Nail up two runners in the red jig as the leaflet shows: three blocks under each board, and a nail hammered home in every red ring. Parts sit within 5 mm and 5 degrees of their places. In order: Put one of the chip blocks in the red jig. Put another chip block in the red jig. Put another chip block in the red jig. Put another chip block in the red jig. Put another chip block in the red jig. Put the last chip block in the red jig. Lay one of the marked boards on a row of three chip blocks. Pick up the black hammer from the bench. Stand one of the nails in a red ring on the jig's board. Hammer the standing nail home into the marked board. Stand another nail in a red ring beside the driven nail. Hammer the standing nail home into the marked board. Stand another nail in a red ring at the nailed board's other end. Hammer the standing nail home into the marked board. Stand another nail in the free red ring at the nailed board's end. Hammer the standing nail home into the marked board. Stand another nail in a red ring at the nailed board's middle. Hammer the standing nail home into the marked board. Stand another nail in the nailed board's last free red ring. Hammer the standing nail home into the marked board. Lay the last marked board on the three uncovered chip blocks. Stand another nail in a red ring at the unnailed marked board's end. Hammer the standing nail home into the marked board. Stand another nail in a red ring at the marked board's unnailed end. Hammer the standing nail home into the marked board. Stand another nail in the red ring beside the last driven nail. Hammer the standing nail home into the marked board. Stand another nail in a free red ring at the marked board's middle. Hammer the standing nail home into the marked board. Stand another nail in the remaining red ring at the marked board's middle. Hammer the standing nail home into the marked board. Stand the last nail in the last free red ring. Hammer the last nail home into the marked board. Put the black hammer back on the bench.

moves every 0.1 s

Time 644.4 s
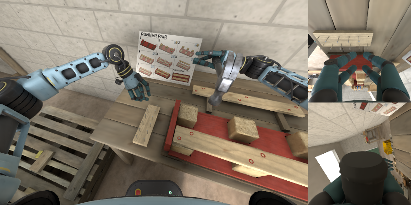C551 R549561367407498536487595471000t519522628i519531641m481513640r481489640e618556272 L488595341546588488528498596013t519515631i519485631m481486631r481514631e407553294 E500550

L502469498
hold
Rm500491498
hold
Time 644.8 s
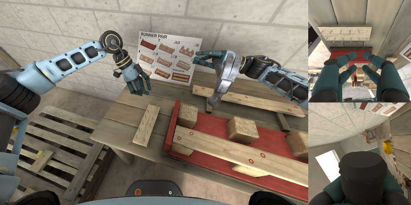C551 R549561367407498536487595471000t519522628i519531641m481510640r481489640e618556272 L488588341546588487529499596013t519515631i519485631m481486631r481514631e408550294 E500550

Rm500493498
hold
Lt500505500i500495500m500495500r500505500
Rm500492498 L502498497501502499500t500517500i500483500m500483500r500517500
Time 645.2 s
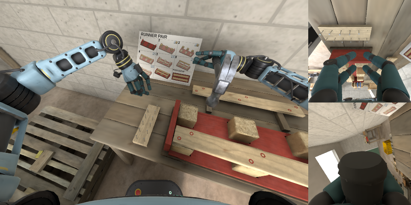C551 R549561367407498536487595471000t519522628i519531641m481509639r481489640e618556272 L488588341546588487529499596019t519518631i519483631m481483631r481517631e408550294 E500550

L505497496503505498500t500517500i500482500m500482500r500518500
L512495493505511497500i500487500
L517493491508515496500
L520491490509518496500
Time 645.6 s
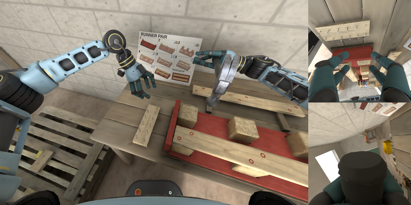C551 R549561367407498536487595471000t519522628i519531641m481509639r481489640e618556272 L493586339548587487541491591048t519533631i519468631m481467631r481532631e410550295 E500550

L521491489510519495500
L522491489510519495500
L522491489511519494500
L522490489511519494500
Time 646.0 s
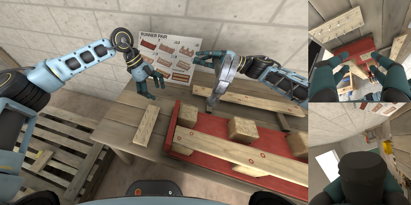C551 R549561367407498536487595471000t519522628i519531641m481509639r481489640e618556272 L501583335549586486560477577049t519533631i519467631m481467631r481533631e413550297 E500550

L522490489511519495500
L522491489510519495500
L522491489510519495500
L522491489510519494500
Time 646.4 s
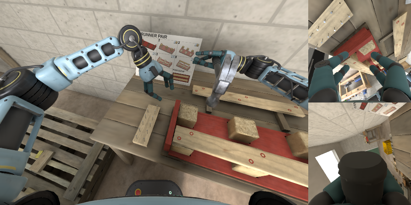C551 R549561367407498536487595471000t519522628i519531641m481509639r481489640e618556272 L510580332551585485574465557049t519533631i519467631m481467631r481533631e418550299 E500550

L522491489510519494500
L521491489510519495500
L521490489510519495500
L522490489511520495500
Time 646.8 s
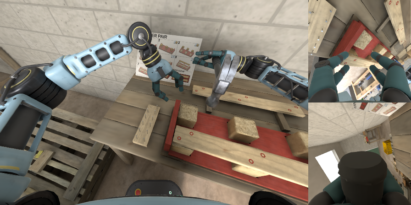C551 R549561367407498536487595471000t519522628i519531641m481509639r481489640e618556272 L518577329552584483583455533049t519533631i519467631m481467631r481533631e424550301 E500550

Rm500493499 L522490489511519494500
L522491489511519495500
L522491489510519495500
R498504499497499499500m500492498 L522491489510519495500
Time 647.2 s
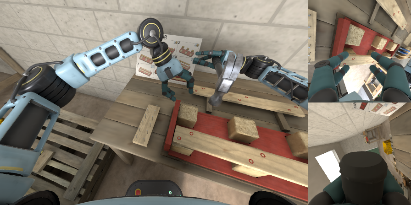C551 R549561367407498536487595471000t519522628i519531641m481513640r481489640e618556272 L526574326553583482585448507049t519533631i519467631m481467631r481533631e430549302 E500550

R498511499499499497500m500492498 L522490489510519494500
R497525499504499494500 L521490489510519494500
R496536499508499491500 L522492489510519495500
R496545499511499489500 L523499488509517495500
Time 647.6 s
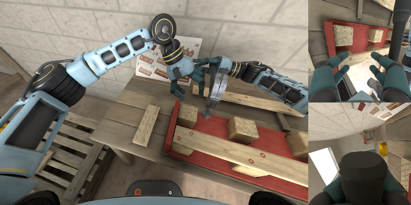C551 R548570367406502535495598481000t519522628i519531641m481514640r481489640e617558273 L534571322553582479580443481049t519533631i519467631m481467631r481533631e437549303 E500550

R495546499511499489500 L524507488508513496500
R497534498507499492500 L517509490505508497500
R497517498m500490498 L509505494
R498503498497501498500
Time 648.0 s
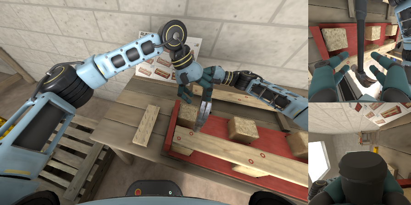C551 R547582367406505535503600495000t519522628i519531641m481514640r481489640e615563274 L540573320553582479576443470049t519533631i519467631m481467631r481533631e442550303 E500550

hold
Rm499489498
R499498499494500500500m499488498 L499500499t500495500i500505500m500505500r500495500
L500502498
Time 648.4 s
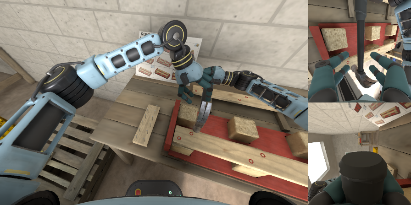C551 R547582367407506535504600494000t519522628i519531641m481514640r481489640e615563274 L540573320553582479576442470045t519530631i519469631m481469631r481531631e443550303 E500550

L502504497t500495500i500505500m500505500r500495500
L504507496t500498500i500502500m500502500r500498500
L508511495500499500500t500494499i500510498m500511498r500490498
Rm499488497 L510514494500498500500t500498500i500503500m500503500r500497500
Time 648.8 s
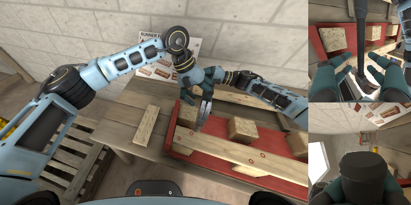C551 R547582368406506535504600494000t519522628i519531641m481514640r481489640e615563275 L542576319553582479576443470036t519526631i519474631m481473631r481526631e444551303 E500550

R499498498 L511515493t500493499i500510498m500511498r500489498
Rm499488497 L508511494t500501501i500498501m500498501r500502501
Rm499487496 L504506496500499500500m500497500
L500501498r500505501
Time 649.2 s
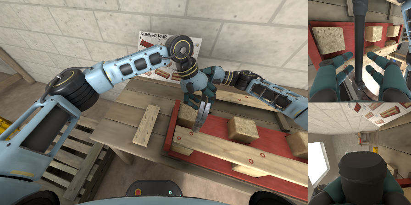C551 R547582367407506535504600494000t519522628i519531641m481507639r481489640e615563274 L545580318553582479577443472032t519525631i519476631m481476631r481524631e446552303 E500550

Lt500495500i500504500m500505500r500495500
Rm499489496 Lm500505500r500495500
Rt500532466 Lt500494500i500505500r500495500
Rm499492497 Lt500494500i500505500m500505500r500495500
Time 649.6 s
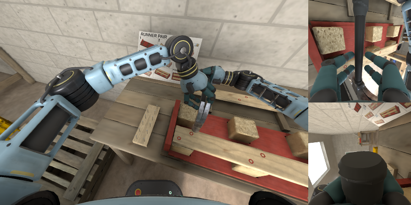C551 R547582367406506535504600494000t519522628i519531641m481504637r481489640e615563274 L545580318553582480577443472022t519519631i519481631m481480631r481519631e446552303 E500550

Rm499493498 Lt500495500i500505500m500505500r500495500
Rm499494499 Lt500494500i500505500m500502500r500495500
Rm499495499 Lt500499500i500501500m500499500r500495500
Lt500495498i500506498m500507498r500494498
Rm499493499 Lt500486493i500522490m500523490r500481491
Rm499494499 Lt500477488i500535480m500535480r500469481
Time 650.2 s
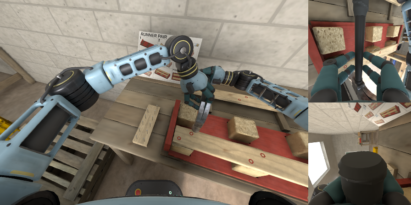C551 R547582367406506535504600494000t519522628i519531641m481507639r481489640e615563275 L545580318554582480577443472015t519514631i519483631m481482631r481514631e446552303 E500550

Rm499494499 Lt500475486i500538476m500539476r500465477
Rm499494499
Lm500537477
hold
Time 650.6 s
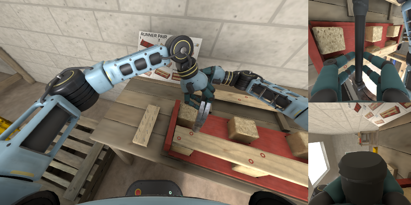C551 R547582367407506535504600494000t519522628i519531641m481514640r481489640e615563274 L545580318553582480577443472013t519513630i519484631m481483631r481513631e446552303 E500550

hold
R499499498500500500500t500509493i500485499m500501500r500498500
Rt500489506i500497500m500512501r500485502
Rt500461512i500513498m500529498r500465499
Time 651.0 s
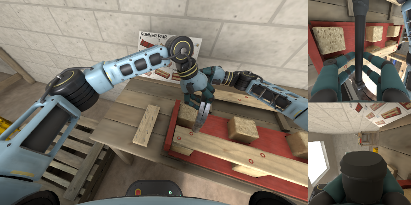C551 R547582367407505535504600496000t519515631i519531641m481523641r481481641e615563274 L545581318553582480577443472013t519513630i519484631m481483631r481513631e446553303 E500550

Rt500435509i500530492m500543492r500458495
Rt500426497i500534490m500534492r500461491
Rt500453493m500521493
hold
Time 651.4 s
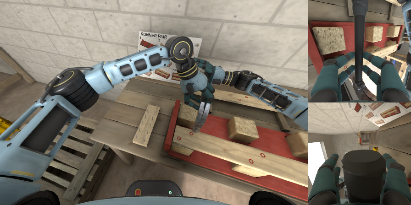C551 R547582367407506535504600494106t519440634i519563633m481560635r481440634e615563274 L545581318554582480577443472013t519513630i519484631m481483631r481513631e445553303 E500550

Rt500491496m500508496r500492496
hold
R498499497502499501500m500504498
R496499493504499503500e499503501
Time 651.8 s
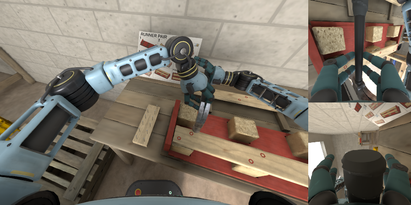C551 R547582367406505535503600495112t519434631i519566631m481566632r481434632e615563274 L545581318554582480577443472013t519513630i519484631m481483631r481513631e446553303 E500550

R496500491505499504500e500504499
R497500493504499503500
R498499496
hold
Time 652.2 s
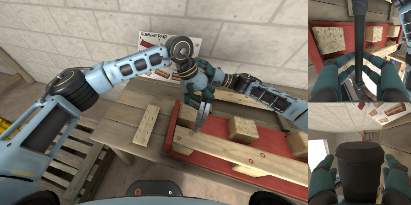C551 R546582365406500534500600499112t519434631i519566631m481566631r481434631e615564274 L545581318554582480577443472013t519513630i519484631m481483631r481513631e446553303 E500550

hold
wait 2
Rt500513505i500494503m500493503r500506503
Rt500542509i500478508m500479507r500520507 Lt500477488
Rt500567503i500460509m500461509r500539509
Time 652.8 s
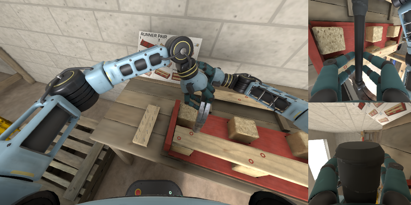C551 R546582365406500534500600499077t519461639i519554636m481554636r481445636e615564274 L545581318554582480577443472013t519513630i519484631m481483631r481513631e446553303 E500550

Rt500581484i500451505m500451505r500548505
Rt500564475i500467502m500466502r500534502
Rt500536480i500482500m500482500
Rt500520486m500494500
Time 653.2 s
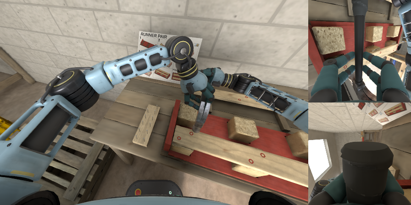C551 R546582365406500534500600499000t519520629i519531641m481517641r481484640e615564274 L545581318553582479577443472013t519513630i519484631m481483631r481513631e446553303 E500550

Rt500517487m500497500r500505500
Rt500519485i500481499m500493499r500505500
Rt500521484i500479498m500491498
Rt500523481i500476498m500491498
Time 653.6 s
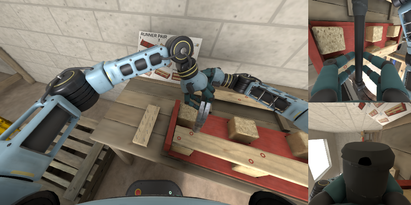C551 R546582365406500534500600500000t519521628i519531641m481512640r481489640e615564274 L545581318553582479577443472013t519513630i519484631m481483631r481513631e446553303 E500550

Rt500524480i500474497
Rt500525479i500470496m500495499r500499500
Rt500526477i500468495m500495499
Rt500527475i500465494
Rt500528474i500462494m500497499
Rt500528473i500460492
Rt500528473i500457491
Ri500455491m500499500
Rt500529472i500452488
Rt500529471i500451488
Rt500530471i500448486m500497500
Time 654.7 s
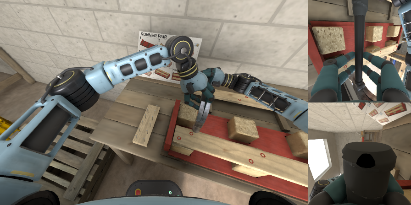C551 R546582365406500534500600500000t519522628i519531641m481510639r481488640e615564274 L545581318553582479577443472013t519513630i519484631m481483631r481513631e446553303 E500550

Ri500447485
Rt500530470i500444483m500497500 Li500538475
Rt500531469i500443483m500498500
Ri500442481
Rt500531468
hold
Rt500532467
hold
Rt500533465i500442480
Ri500443481
Ri500442480
Ri500443481m500495499
Ri500442480
Ri500443481m500496499
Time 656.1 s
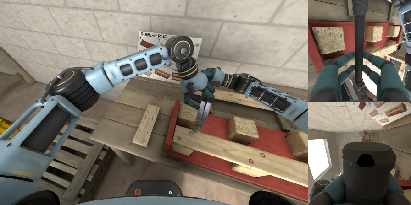C551 R546582365406500534500600500000t519521628i519530641m481511640r481488640e615564274 L545581318553582479577443472013t519513630i519484631m481483631r481513631e446553303 E500550

Ri500442480m500496499
Ri500443481m500495498
Ri500442480m500494498
Ri500443481
Ri500442480m500494498 Lt500478489r500465477
Ri500443481
Ri500442480
Ri500443481
Ri500442480m500498500
Ri500443481m500499500
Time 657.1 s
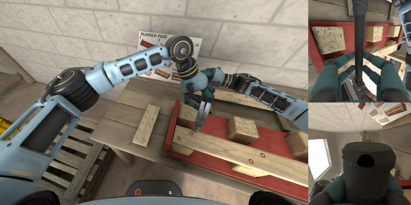C551 R546582365406500534500600500000t519521628i519530641m481506638r481488640e615564274 L545581318553582479577443472013t519513630i519484631m481483631r481513631e446553303 E500550

Ri500442480
Ri500443481m500499500
Ri500442480
Ri500443481m500500501
Ri500442480
Ri500443481m500501500
Ri500442480m500501500
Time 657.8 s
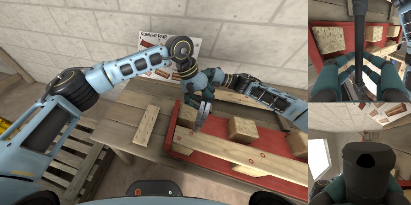C551 R546582365406500534500600500000t519521628i519530641m481512640r481488640e615564274 L545581318553582479577443472013t519513630i519484631m481483631r481513631e446553303 E500550

Ri500443481m500501500
Ri500442480
Ri500443481m500499500
Ri500442480
Ri500443481m500497499
Ri500442480m500496499
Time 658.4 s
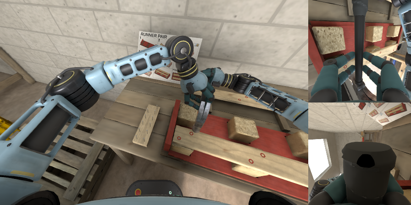C551 R546582365406500534500600500000t519521628i519530641m481515641r481488640e615564274 L545581318553582479577443472013t519513630i519484631m481483631r481513631e446553303 E500550

Ri500443481
Ri500442480m500493499
Ri500443481
Ri500442480m500494499
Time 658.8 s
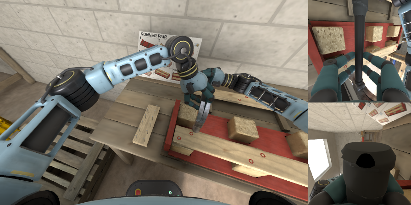C551 R546582365406500534500600500000t519521628i519530641m481512640r481488640e615564274 L545581318553582479577443472013t519513630i519484631m481483631r481513631e446553303 E500550

Ri500443481
Ri500442480 Lt500482492i500532481m500531483r500471483
Ri500443481 Lt500493498i500514495m500513495r500488495
Ri500442480m500497499 Lt500501500i500499500m500499500r500501500
Ri500443481 Lt500503500i500497500m500497500r500503500
Ri500442480m500496499 Lt500505500i500496500m500496500r500505500
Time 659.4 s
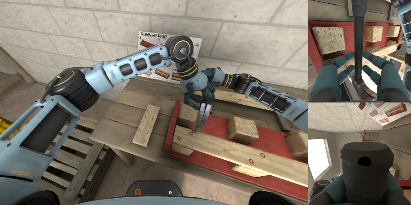C551 R546582365406500534500600501000t519521628i519530641m481511640r481488640e615564274 L545580318554582480577443472018t519516631i519481631m481480631r481515631e446553303 E500550

Ri500443481 Lt500513500i500489499m500489499r500514500
Rt500533464i500442480m500494499 Lt500511500i500491500m500492500r500512500
Rt500533465i500443481m500494499
Ri500442480
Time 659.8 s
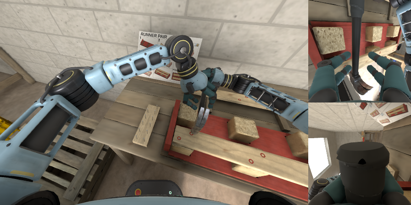C551 R546582365406499534500600503000t519521628i519530641m481514640r481488640e615564274 L545580318554582480577443472039t519527631i519472631m481472631r481527631e446552303 E500550

Ri500443481
Ri500442480m500492498 L498498499
Ri500443481 L490490502
Ri500442480 L480480506t500496500i500505500m500504500r500496500
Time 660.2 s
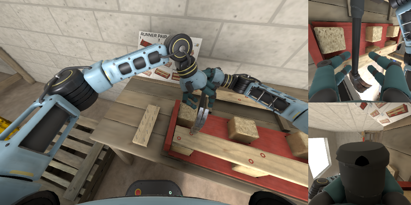C551 R546582365406499534500600503000t519521628i519530641m481513640r481488640e615564274 L545580318554582480577443472039t519528631i519472631m481472631r481528631e445552303 E500550

Ri500443481m500492498 L472472509499498500500t500489500i500512500m500512500r500488500
Ri500442480m500491498 L469471510497495501500t500489500i500512500
Ri500443481 L470483510494490503500t500498500i500504499m500504499r500497499
Ri500442480m500490498 L473498509492485504500t500490497i500516494m500515495r500485495
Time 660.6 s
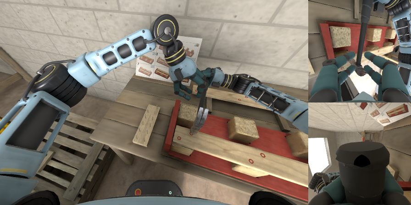C551 R546582365406499534500600503000t519521628i519530641m481510639r481488640e615564274 L534571322554582480580443481020t519518631i519482631m481482630r481518630e438549303 E500550

Ri500443481 L475509508490482505500t500497499i500505498m500504499r500496499
Ri500442480m500492499 L475514508489480505500t500489496i500517493m500517494r500483494
Ri500443481m500491498 L474514508489480505500t500501502i500496503m500497503r500503503
Ri500442480m500491498 L474515508489480506500t500497499i500505499m500505498r500495498
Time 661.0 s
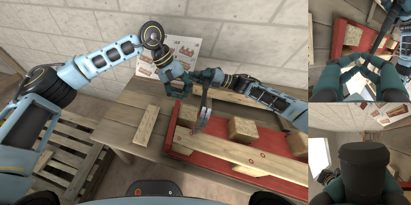C551 R546582365406499534500600503000t519521628i519530641m481510640r481488640e615564274 L525576326554583483584447508003t519511629i519492628m481492629r481509629e430550302 E500550

Ri500443481m500491498 L475514508489481506500t500504502i500492504m500493503r500507503
Ri500442480 L475514508489480505500m500494502
Ri500443481 L475514508489480505500
Ri500442480 L475514508490480505500t500502501
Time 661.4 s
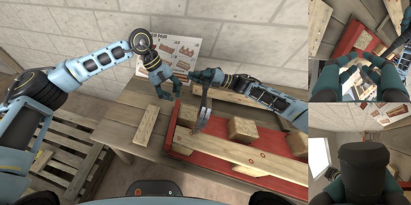C551 R546582365406499534500600503000t519521628i519530641m481511640r481488640e615564274 L517581329553584484582455535011t519514630i519487631m481486631r481514630e423552300 E500550

Ri500443481 L475514508490481505500e485500496
Ri500442480 L476514509489481505500
Ri500443481 L475514509489480506500i500499500
Ri500442480 L475514508489480506500
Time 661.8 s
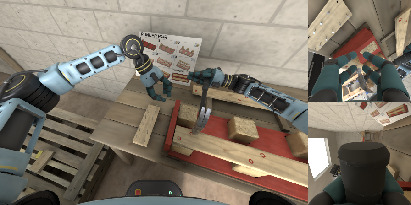C551 R546582365406499534500600503000t519521628i519530641m481511640r481488640e615564274 L508586332551585485573466559012t519515631i519486631m481486631r481514631e418553299 E500550

Ri500443481 L475514508490480506500
R499497498i500442480m500490498 L475514508490480505500
R499492498493500501500i500443481 L475513508489480505500
R500485499490500502500i500442480 L475513508489480505500
